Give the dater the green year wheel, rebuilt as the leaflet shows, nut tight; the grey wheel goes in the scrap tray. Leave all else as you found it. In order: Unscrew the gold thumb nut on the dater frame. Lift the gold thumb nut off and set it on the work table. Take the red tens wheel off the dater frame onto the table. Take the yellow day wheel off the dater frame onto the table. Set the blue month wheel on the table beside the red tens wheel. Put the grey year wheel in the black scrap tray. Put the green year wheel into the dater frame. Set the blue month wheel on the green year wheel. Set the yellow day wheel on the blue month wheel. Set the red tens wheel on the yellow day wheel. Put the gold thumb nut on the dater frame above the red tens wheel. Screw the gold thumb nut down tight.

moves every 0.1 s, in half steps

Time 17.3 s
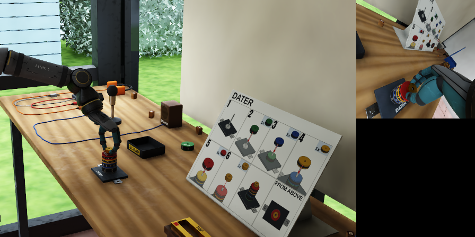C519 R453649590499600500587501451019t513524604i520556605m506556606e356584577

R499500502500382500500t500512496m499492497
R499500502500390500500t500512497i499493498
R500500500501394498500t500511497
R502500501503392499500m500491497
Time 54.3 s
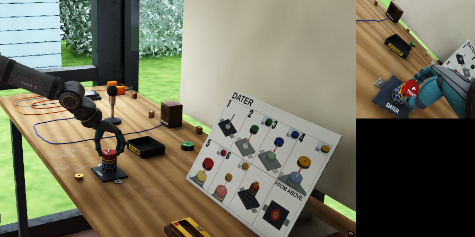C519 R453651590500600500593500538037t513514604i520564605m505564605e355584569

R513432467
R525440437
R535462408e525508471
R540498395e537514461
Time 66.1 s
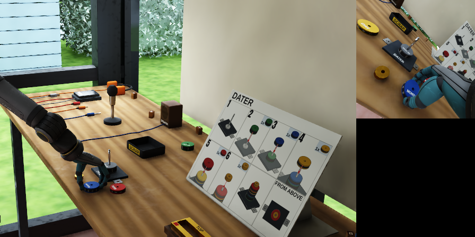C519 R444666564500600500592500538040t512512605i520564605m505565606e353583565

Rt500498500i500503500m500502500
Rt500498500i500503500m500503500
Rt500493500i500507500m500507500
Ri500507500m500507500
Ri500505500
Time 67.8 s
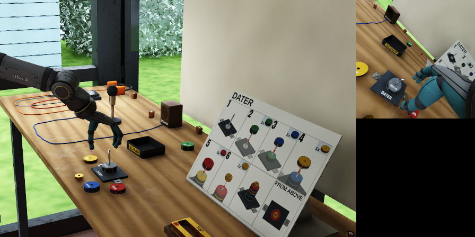C519 R451643584499600500593501538056t512505605i520573606m505573606e351583569

R516576547
R506584517
R500578504i500499500m500498500
R500562500t500504500i500496500m500495500
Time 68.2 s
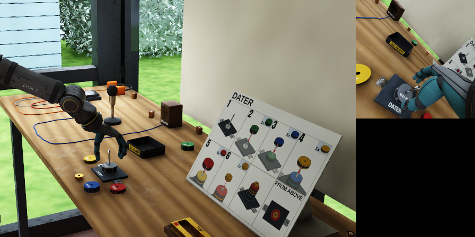C519 R453656590500600500592500538055t512505605i520573606m505573606e357584569

R500548500e518506488
R500530500i500496500m500495500
Rt500503500i500495500m500495500
R502504501t500503500i500495500m500495500
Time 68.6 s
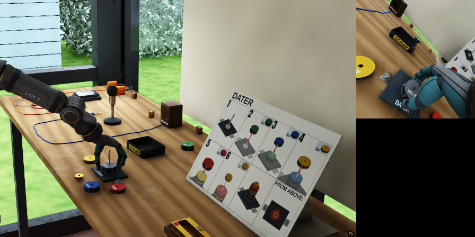C519 R453663590500600500592500538046t512509605i520568606m505567606e359585567

Rt500504500i500495500m500494500
Rt500504500i500495500m500499500
Rt500504500i500494500
Rt500499500i500497500
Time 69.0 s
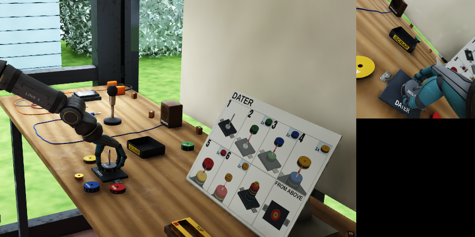C519 R453663590500600500592500538040t512512605i520563606m505565606e359585567

Rt501504499m500495499
Rt501510499i499495499m500493499
R500498500
R500482500t501511499i499493499m500493499
R500458500m500493498
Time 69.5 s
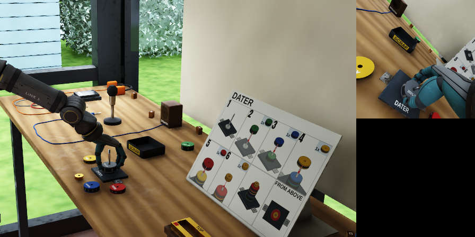C519 R453662590500600500592500538037t513513605i520562606m505563606e359585567

R500428500t501511498
R499404502t501512498
R497394514500496500500
R490392530500494500500
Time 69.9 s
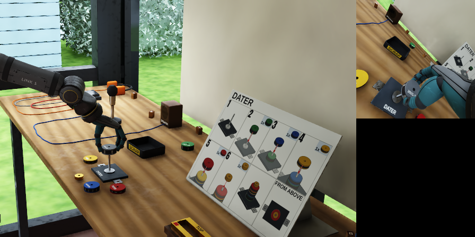C519 R453646591500600500592500539037t512513604i520562606m505563606e354583569

R477414562500492500500t501513498i499493498m500493498
R466440590500492500500t501514498i499492498
R461470609500492500500m500493498
R458486617500490500500t501515498
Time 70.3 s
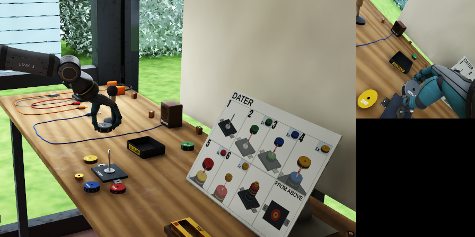C519 R448636606500600500590500543037t512512605i520561605m505562605e350582572

R459496613500490500500m500492498
R461500607502492501500
R467500592502494501500
R472500579502494501500
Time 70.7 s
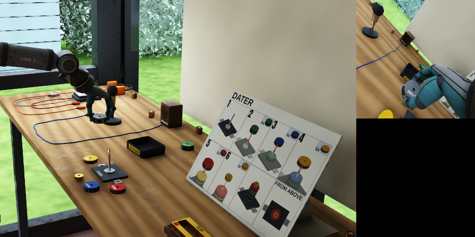C519 R441636624500600500588500547037t512512605i520561605m505562605e350582574

R481500553
hold
hold
R502498501
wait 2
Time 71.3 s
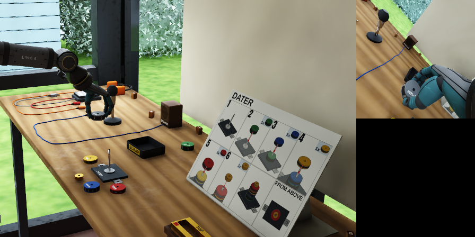C519 R439636629500600500587500549037t512512605i520561605m505562605e350583575

B505497500
B516489500
B530480499
B541473499
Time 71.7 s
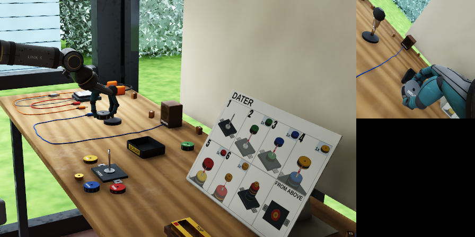C519 R446635631500600500587500549037t512512605i520561605m505562605e357583576

B547469499
B549468499
B546470499
B539475500
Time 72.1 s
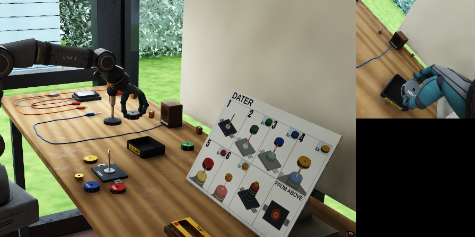C519 R470636635500600500588500548037t512512605i520561605m505562605e380583581

B528482500
B515490500
hold
hold
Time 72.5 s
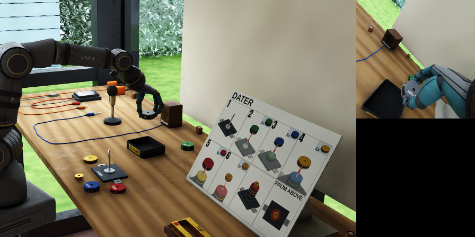C519 R479636637500600500587500548037t512512605i520561605m505562605e389583583

hold
hold
R498522499500514500500
R492544499500530500500
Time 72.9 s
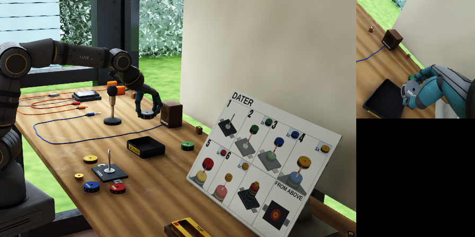C519 R478636637500600500588500547037t512512605i520561605m505562605e389583583

R492562499500542500500
R494570500500546500500
R498574499500546500500
R500576500500544500500
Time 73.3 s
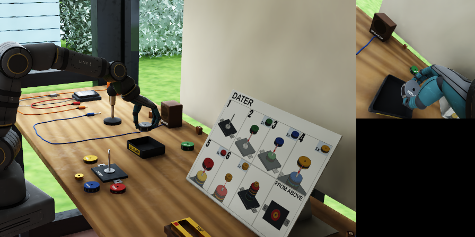C519 R477648636500600500597500523037t512512605i520561605m505562605e390583584

R500576500500530500500
R500576500
R500566500
R500552500500502500500
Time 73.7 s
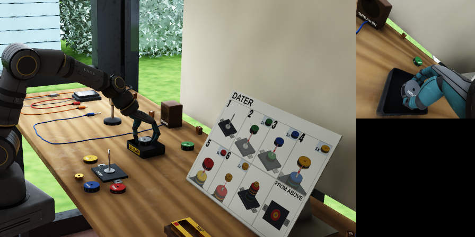C519 R477661636500600500600500510037t512512605i520561605m505562605e394584586

R502530501
R500514500t501511499i499494499m500495499
Rt500504500i500498500m500498500
Rt500499500i500501500m500501500
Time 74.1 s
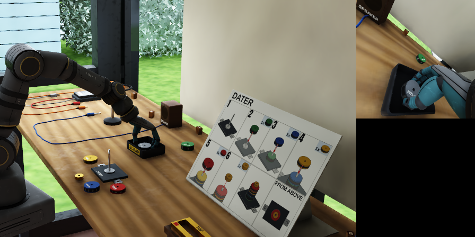C519 R477665636500600500600500509038t512512605i520562605m505562606e396585587

Rt500499500i500501500m500501500
Rt500499500i500502500m500502500
Rt500498500i500503500m500502500
Rt500495500i500507500m500507500
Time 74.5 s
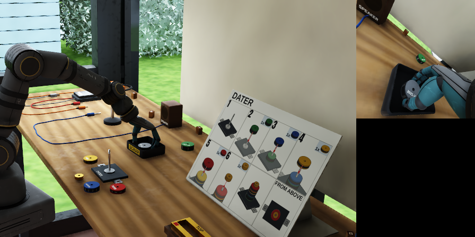C519 R477665636500600500600500509042t512510605i520564605m505564606e396585586

Rt500497500
Rt500499500
R502496501t500501500
R502476501
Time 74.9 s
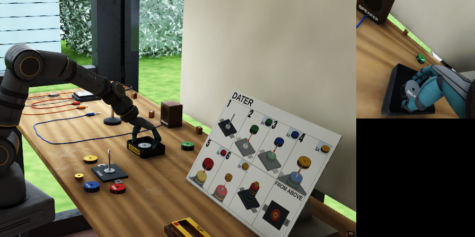C519 R477665637500600500600500509050t512507605i520570605m505570606e396585586

R502450501500498500500
R504416500500494500500
R510394502500488500500
R531386508500484500500
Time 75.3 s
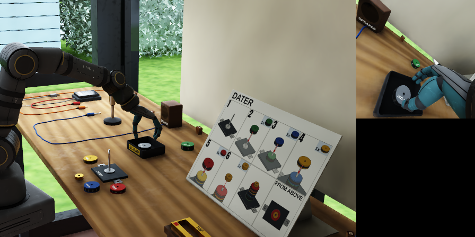C519 R478653637500600500599500512050t512508605i520570605m505571606e392583585

R556392516500480500500t500498500i500503500m500503500
R587416524500478500500
R610444527500478500500
R624480530500478500500
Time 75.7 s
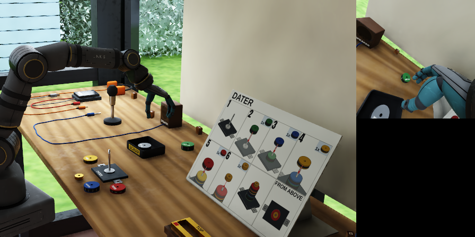C519 R490637640500600500597500525054t512506605i520572606m505573606e401587586

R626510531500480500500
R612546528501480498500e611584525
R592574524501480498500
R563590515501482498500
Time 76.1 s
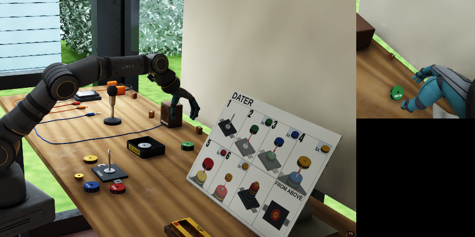C519 R510642645499600500593501536054t512506605i520573605m505573606e421600590

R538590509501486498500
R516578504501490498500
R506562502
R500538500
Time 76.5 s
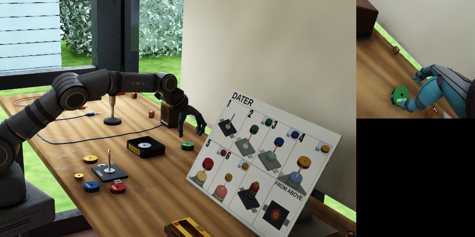C519 R515657646500600500590500543054t512506605i520573605m505573606e426606590

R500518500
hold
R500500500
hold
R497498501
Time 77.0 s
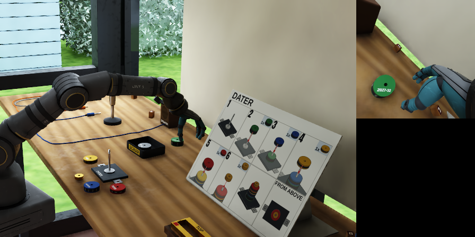C519 R514659646500600500590500543054t512506605i520573605m505573606e426606590

R487498512
R473500524
R461500534
R457500539
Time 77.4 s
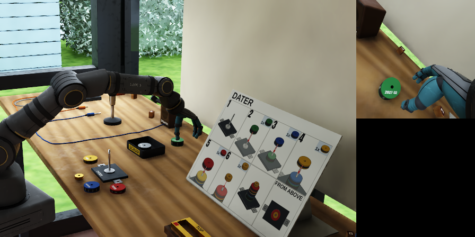C519 R512659648500600500590500543054t512506605i520573605m505573606e424604591

R460498536
R466498532
R478500517
hold
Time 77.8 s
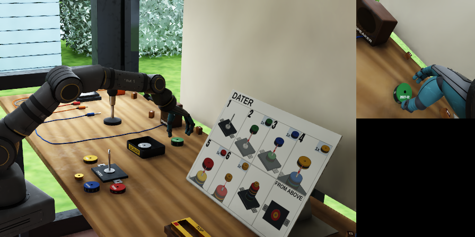C519 R505659655500600500590500543054t512506605i520573605m505573606e421601593

hold
hold
R500516500
R500532500t501502500i500498500m500497500
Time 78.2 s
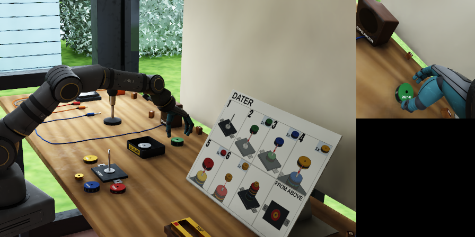C519 R504660655500600500590500543054t512506605i520573605m505573606e421601593

R500540500t501504500i500495500m500495500
R500534500
R500522500t500504500i500495500m500495500
R501510498500498500500t500504500i500495500m500494500
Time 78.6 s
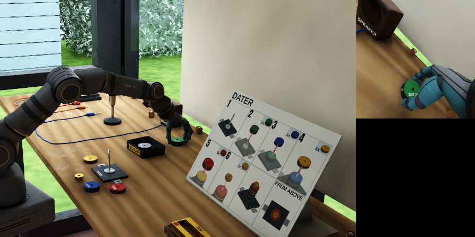C519 R504666655500600500590500543044t513510605i520567606m505567606e422602593

Rt500504500i500495500m500494500
Rt500504500i500495500m500494500
Rt500499500i500494500m500499500
Rt500504500i499498500m500498499
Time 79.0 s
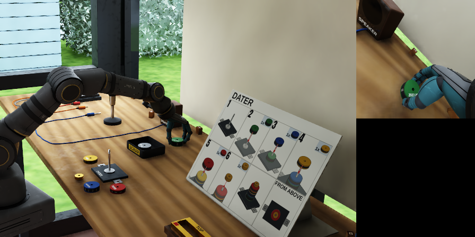C519 R504666655500600500590500544040t513511605i521562606m505563606e422602593

Rt500511498i499497499m500496498
Rt501516498i499496499m500493498
Ri499495499
R500496500t501515498i499492499m500491498
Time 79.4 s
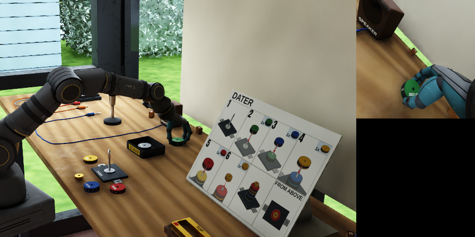C519 R504666655500600500590500544037t513513605i520563605m505563605e422602593

R500476500t501510498i500494499m500493498
R500452500
R499420497500502500500
R495400491m500494499
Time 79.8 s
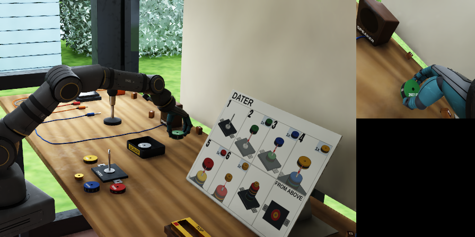C519 R504657654500600500590500543037t513512604i520562605m505562605e421601593

R484388476500504500500e474470479
R473390459
R456408437500504500500
R446430420500504500500
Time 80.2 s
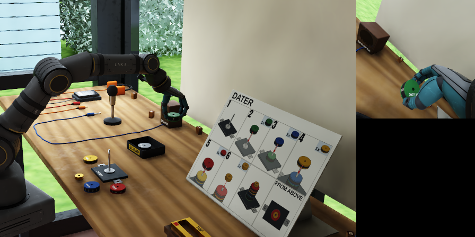C519 R499639647500600500591500542037t513512604i520562605m505562606e414595588

R435458405t501513498i499494499
R431480399499504502500t501515498m500493498
R432494402499504502500i499493499
R438500406t501515498
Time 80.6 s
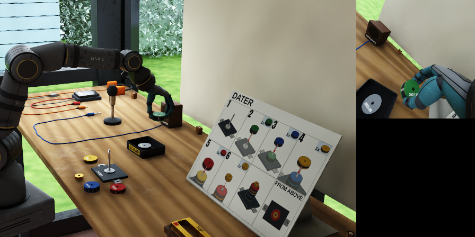C519 R487635630500600500592500539037t513513604i520562605m505562606e397585581

R447502418500504500500m500492498
R456502433
R471500458
Rt501511499i499495499m500494499
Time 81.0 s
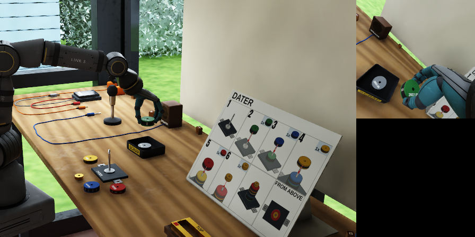C519 R480636620501600501592499538037t513513604i520562605m506562606e383582582

R499500493
hold
hold
B499500500
B491500500
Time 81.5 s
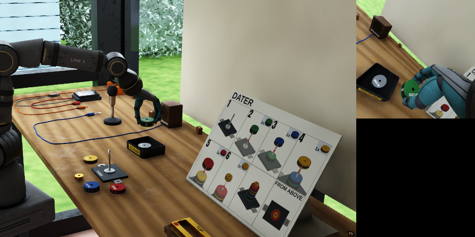C519 R480636619500600500592499538037t513512605i520562605m506562606e382582582

B478499500
B462497501
R497496497500500500500 B450496501
B442497501
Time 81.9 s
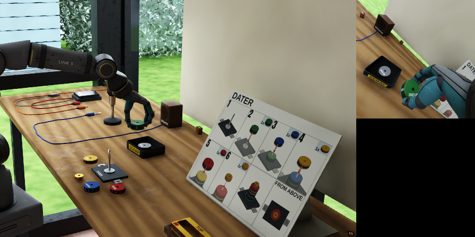C519 R471636610500600500592500538037t513512605i520562605m506562606e373582572

B442497500
B447497501
B457497501
B471498500
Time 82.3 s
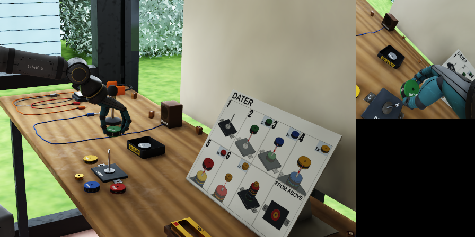C519 R455635593500600500592500538037t513512605i520562605m506562606e359582556

B487499500
hold
hold
hold
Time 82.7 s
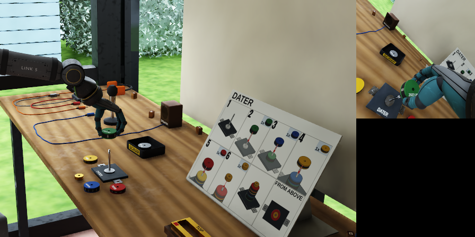C519 R454636591500600500592500539037t513512605i520562605m506562606e357582553

hold
hold
hold
R503514497
R505528493498500499500
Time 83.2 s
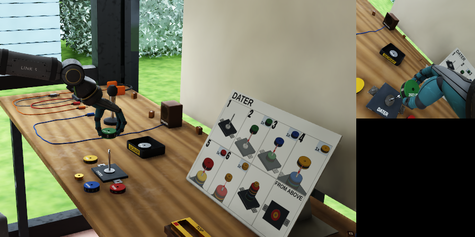C519 R454636591500600500592500538037t513512605i520562605m506562606e357582553

R505540493
R503540497
R501536498
R500528500
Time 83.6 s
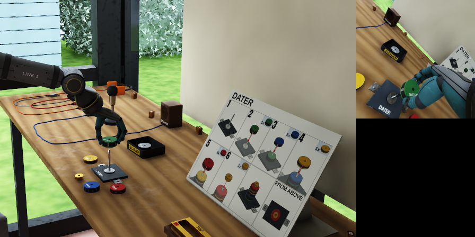C519 R454643590501600499592500538037t513512605i520562605m506562606e358582553

R500518500
hold
hold
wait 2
R503502499498500499500
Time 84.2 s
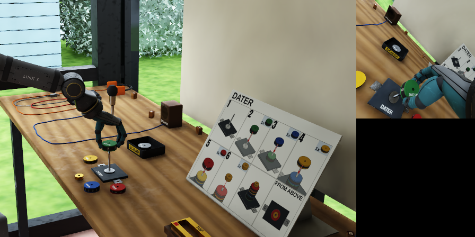C519 R454645590501600499592500538037t513512605i520562605m506562606e358582553

hold
R502506501
R500510500
R500514500
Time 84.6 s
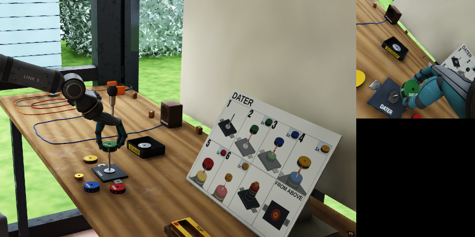C519 R454646590501600498592500538037t513512605i520562605m506562606e358582553

R500512500
R502508501
hold
hold
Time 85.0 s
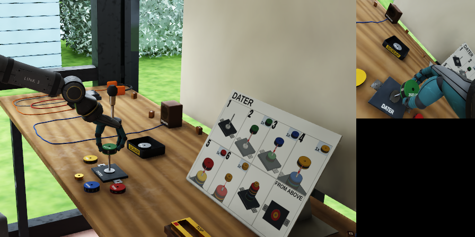C519 R454648590501600498592500538037t513512605i520562605m506562606e359582552

hold
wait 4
R503500499
Rt499511499i500496500m499494498
hold
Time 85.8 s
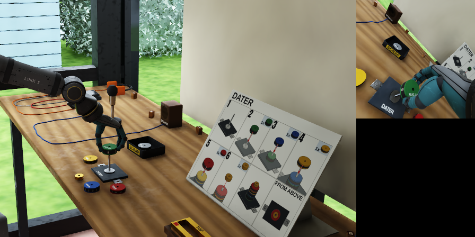C519 R454648590501600498592500538038t513512605i520562606m505562606e359582552

hold
R502522501t500514498i500495499m500494498
R502546501t500515498i499494499
R503566499t500516497m500494498
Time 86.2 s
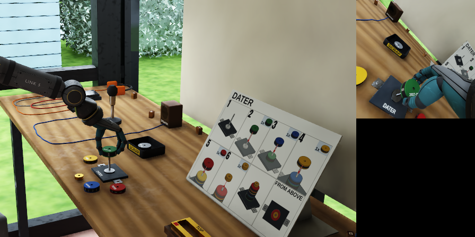C519 R454652590501600498592500538036t513512605i521562606m505561605e360582552

R502572501t500514498i499495499
R503560499t500511498i500496499m500497499
R503546499t500512498m500496499
R503528499i499496499
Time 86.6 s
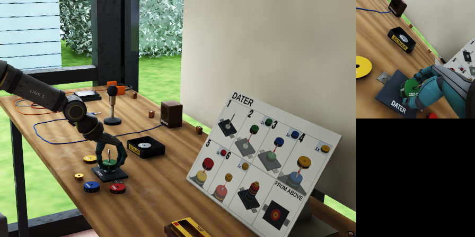C519 R454662590501600498592500538037t513512604i521562605m505561605e364583551

Rt500509499i499497499m500497499
Rt500503500i500499500m500499500
Rt500499500i500501500m500501500
R502500501t500499500i500501500m500502500
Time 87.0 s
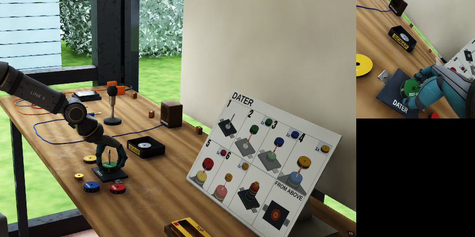C519 R454663590501600498592500538039t513510605i521563605m505561605e365583551

Rt500498500i500502500m500502500
Rt500498500i500503500m500503500
Rt500495500i500507500m500507500
Rt500493500i499509500m500510500
